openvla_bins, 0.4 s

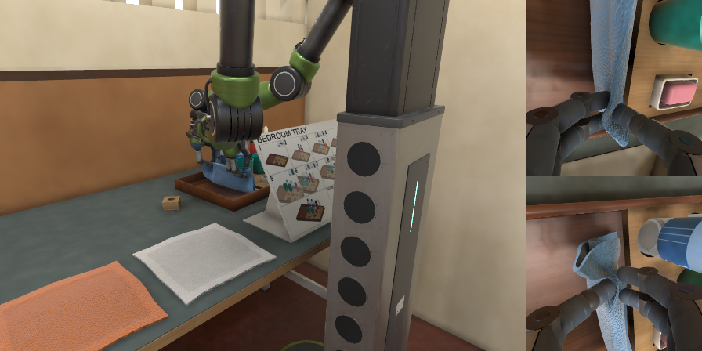R -194 -47 1300, 27 77 57, 60 -60 52, 1, tips 0 -7 142, 12 11 145, -12 11 145. L -67 -13 1194, 27 77 57, 60 -60 53, 0, tips 0 7 142, 12 -10 144, -12 -10 144. Base. Camera 448, 0 -95 -31

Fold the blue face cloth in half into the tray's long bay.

125 133 126 128 128 128 0 128 128 128 128 128 128 128 128 128 125 132 126 128 128 128 0 128 128 128 128 128 128 128 128 128 128 128 128
